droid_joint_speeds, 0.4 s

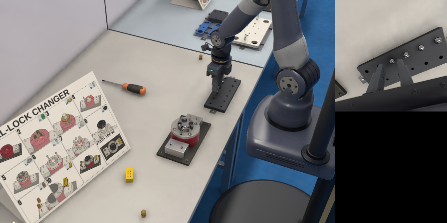R joints 16 29 119 1 33 -6, 351 -84 51, 0 1 -100, -18 -98 -1, 27. Torso joints 535. Base. Camera 5 1190 1069, 30 -69 -66, -91 -40 0

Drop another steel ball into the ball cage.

[0.01, 0.05, 0.00, 0.00, -0.05, -0.01, 0.75, 0.000, 0.000, 0.000, 0.000]
